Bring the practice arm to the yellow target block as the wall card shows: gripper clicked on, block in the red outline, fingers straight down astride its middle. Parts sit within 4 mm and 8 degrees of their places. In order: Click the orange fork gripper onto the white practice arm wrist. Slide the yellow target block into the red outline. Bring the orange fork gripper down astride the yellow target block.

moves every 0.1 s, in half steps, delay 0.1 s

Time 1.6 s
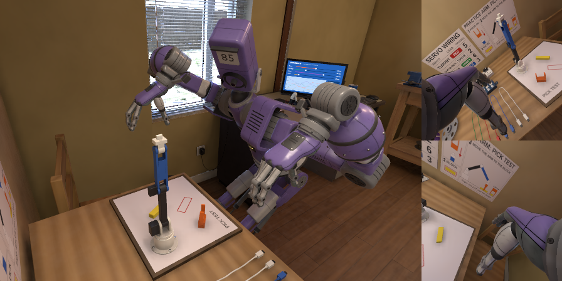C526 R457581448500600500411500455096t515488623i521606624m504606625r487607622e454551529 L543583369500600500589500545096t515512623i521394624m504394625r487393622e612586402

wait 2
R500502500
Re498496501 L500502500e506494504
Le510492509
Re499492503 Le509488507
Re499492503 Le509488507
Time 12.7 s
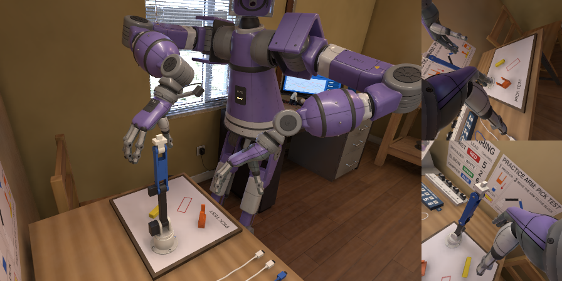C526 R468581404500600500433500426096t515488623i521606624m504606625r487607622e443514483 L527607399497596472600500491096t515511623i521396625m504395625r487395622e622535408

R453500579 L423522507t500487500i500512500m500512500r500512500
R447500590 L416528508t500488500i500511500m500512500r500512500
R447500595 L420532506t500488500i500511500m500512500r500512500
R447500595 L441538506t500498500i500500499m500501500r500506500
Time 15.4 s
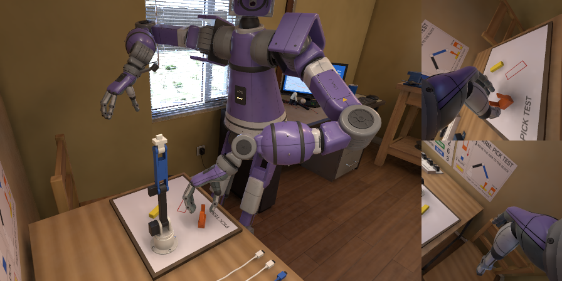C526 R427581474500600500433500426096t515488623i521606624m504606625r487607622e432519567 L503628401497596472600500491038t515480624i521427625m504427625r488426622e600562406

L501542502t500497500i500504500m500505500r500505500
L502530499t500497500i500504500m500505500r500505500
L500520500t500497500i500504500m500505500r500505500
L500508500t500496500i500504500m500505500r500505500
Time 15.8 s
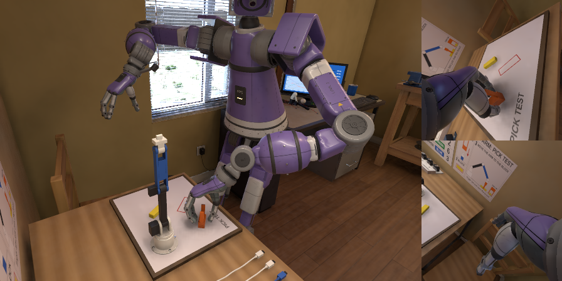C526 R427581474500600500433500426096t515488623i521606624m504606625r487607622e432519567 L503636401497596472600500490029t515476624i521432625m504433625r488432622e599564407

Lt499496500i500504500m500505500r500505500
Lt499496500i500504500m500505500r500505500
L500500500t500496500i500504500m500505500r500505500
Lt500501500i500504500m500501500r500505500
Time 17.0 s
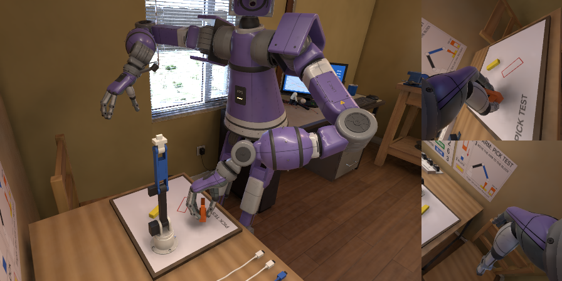C526 R427581474500600500433500426096t515488623i521606624m504606625r487607622e432519567 L503629401497596473599500490015t516469624i521438625m504440626r488445622e600561406

L492404492500522500500i500510497m501507497
L490396491500526500500
L489392490500530500500
L489394490502530499500
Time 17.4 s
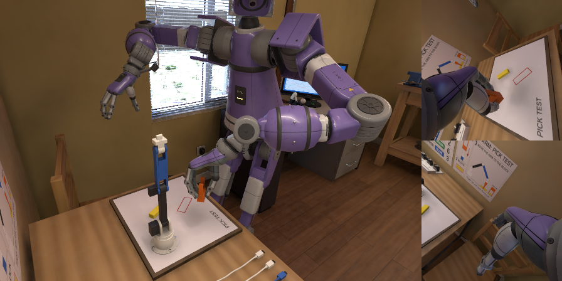C526 R427581474500600500433500426096t515488623i521606624m504606625r487607622e432519567 L502608400493596473597500476015t516469624i521439625m504440625r488445622e601550400

L488390488502530499500
L489392490500530500500
L487392490500530500500
L487390490502530499500
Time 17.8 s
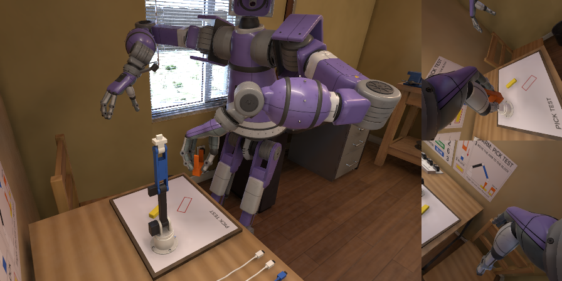C526 R427581474500600500433500426096t515488623i521606624m504606625r487607622e432519567 L499586398488596475589500455015t515469624i521439625m504440625r488445622e599540397

L486394488502530499500
L486392487500530500500e458464483
L482396484500530500500e449462483
L466410471500530500500
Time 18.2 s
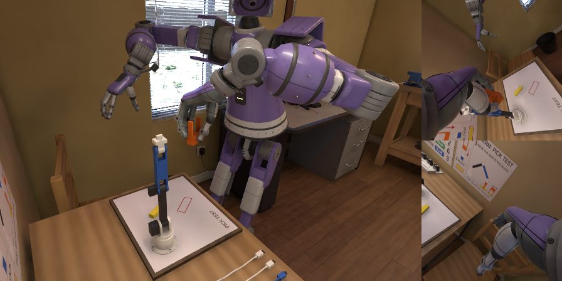C526 R427581474500600500433500426096t515488623i521606624m504606625r487607622e432519567 L496562396482596479577500436015t515469624i521439625m504440625r488445622e592533393

L447430458500528500500
L437462449500520500500
L434490448499512498500
L450512460499506498500
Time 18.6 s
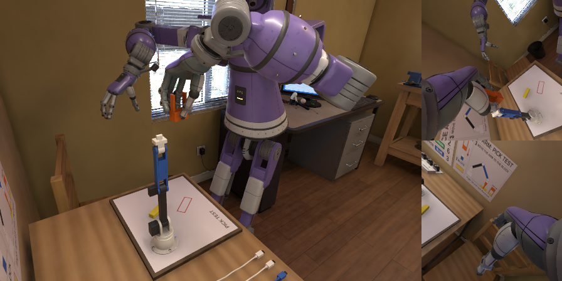C526 R427581474500600500433500426096t515488623i521606624m504606625r487607622e432519567 L484547386478596484561501421015t515469624i521439625m504440625r488445622e570527391

L467520473498504501500
L485524485
L495522493
L499516498
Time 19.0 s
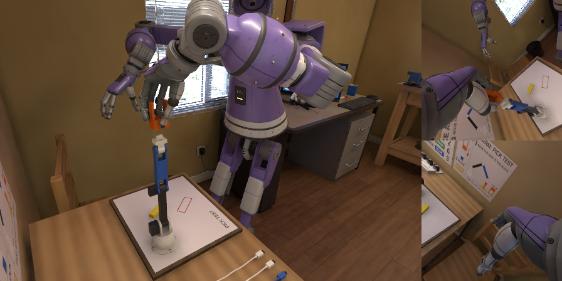C526 R427581474500600500433500426096t515488623i521606624m504606625r487607622e432519567 L478550382478596484559501419015t515469624i521439625m504440625r488445622e564528391

hold
hold
Lt500485495
hold
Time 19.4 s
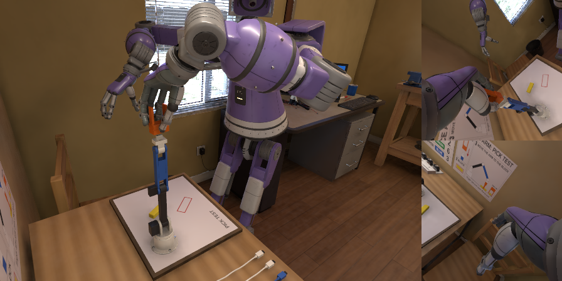C526 R427581474500600500433500426096t515488623i521606624m504606625r487607622e432519567 L478552381478596484559500420015t515469624i521439625m504440625r488445622e565529391

hold
hold
L500500500500506500500
L500502500501512502500
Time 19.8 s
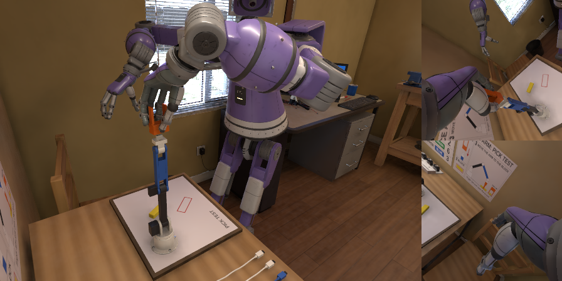C526 R427581474500600500433500426096t515488623i521606624m504606625r487607622e432519567 L478552381477596484559500419015t515470624i521439625m504440625r488445622e565529391

L500504500502514504500
L500504500501514502500
L500504500
L498504501
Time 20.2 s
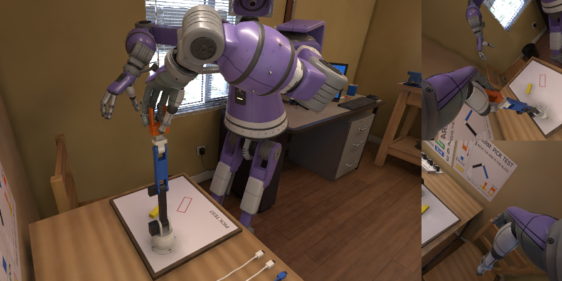C526 R427581474500600500433500426096t515488623i521606624m504606625r487607622e432519567 L478553381475596487551502414015t515470624i521439625m504440625r488445622e563530392

L500506500
L500506500
L500506500
L500508500
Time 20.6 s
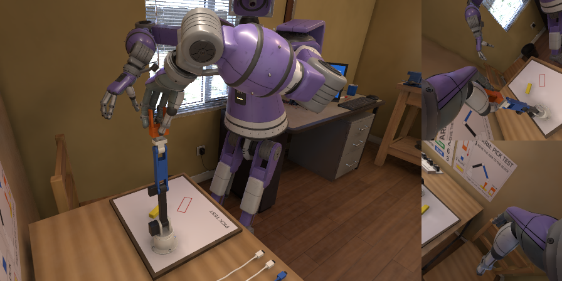C526 R427581474500600500433500426096t515488623i521606624m504606625r487607622e432519567 L478554382475596487551501414015t515470624i521439625m504440625r488445622e563530392

L500508500
L500508500e504498500
hold
hold
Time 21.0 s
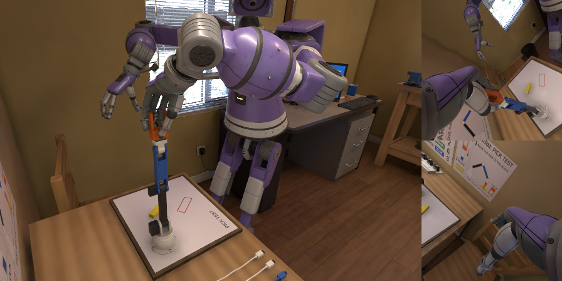C526 R427581474500600500433500426096t515488623i521606624m504606625r487607622e432519567 L478556382475596487551501414015t515470624i521439625m504440625r488445622e563531392

hold
hold
L500502500t501481494i500511496m500509496
L500506500t502472489i499516494m500512495
L500510500t502470488i499517493
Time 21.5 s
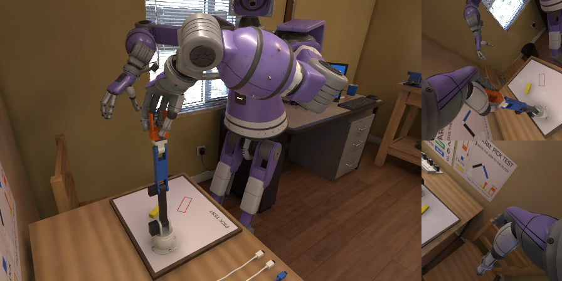C526 R427581474500600500433500426096t515488623i521606624m504606625r487607622e432519567 L478556382475596487551501414015t515469624i521439625m504440625r488445622e563530392

L500510500i499518493r500501500
L500512500m501512494
L500518500
L499520498
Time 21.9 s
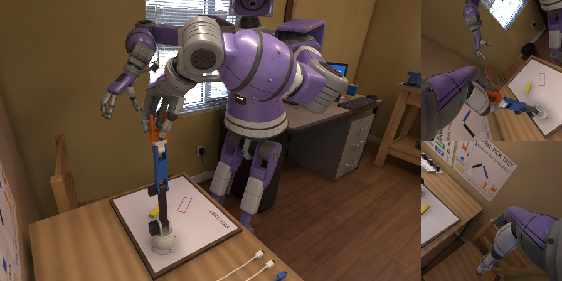C526 R427581475500600500433500426096t515488623i521606624m504606625r487607622e432519567 L478557382474596486551502414014t514469624i521440625m503441625r487445622e564531392

L501524497
L501526497
Lt504469487i499517493m501511496
L501520497
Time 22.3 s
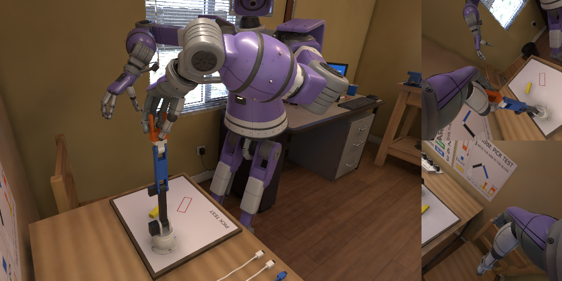C526 R428581475500600500433500426096t515488623i521606624m504606625r487607622e432519567 L478557382473595486551502414014t514469624i521440625m504441625r487445622e564532392

L501514497
L499508498
L499500498
L499494498
L499492498
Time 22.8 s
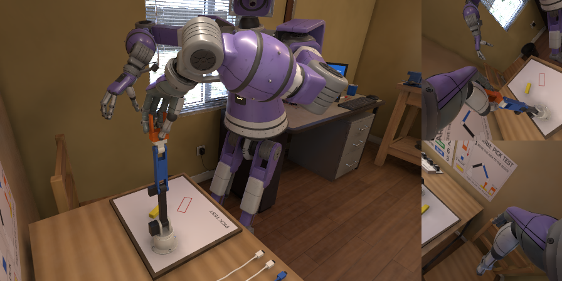C526 R427581475500600500433500426096t515488623i521606624m504606625r487607622e432519567 L478557382474596487551502414014t514469624i520440625m504440626r487445622e563531392

L501492497
hold
hold
hold
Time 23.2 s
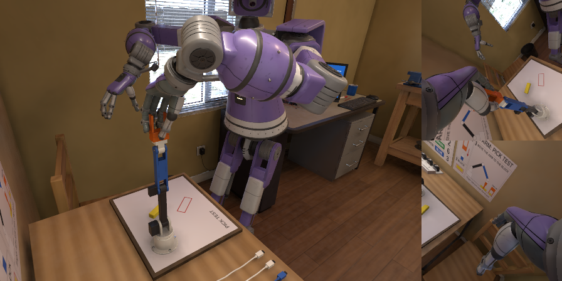C526 R427581474500600500433500426096t515488623i521606624m504606625r487607622e432519567 L478557381475596487551501414014t515469624i520439625m504440626r487446622e563531392

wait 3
L498496501t501484495i500509497m500506497
L498498501t499500500i500501500m500501500
Lt500501500i500499500m500499500r500499500
Lt500501500i500498500m500498500r500498500
Lt500501499m500498499r500497500
L501500502t500502500i500497500m500497500r500496500
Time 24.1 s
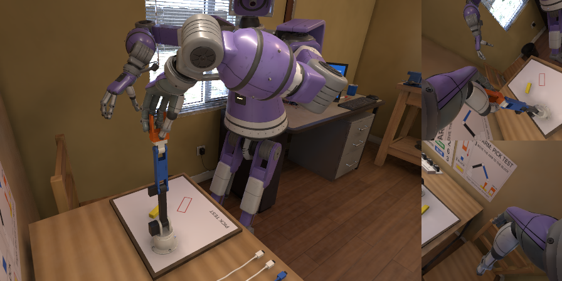C526 R427581474500600500433500426096t515488623i521606624m504606625r487607622e432519567 L478556381474596487551501414019t516471624i521437625m504439626r488445622e563531392

L501488502t499507500i500492500m500491500r500491499
L502472499t500510500i500488500m500487500r500487500
L500454500t500507500i500492500m500490499
L500444500i500496500r500489500
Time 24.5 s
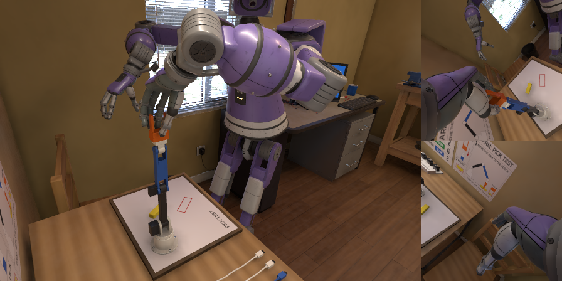C526 R427581474500600500433500426096t515488623i521606624m504606625r487607622e432519567 L478553381475596487551501414033t515478624i521429625m504430626r488435621e563529392

L500446500m500499500
L500456500r500496500e494470501
L500466500
L500478500
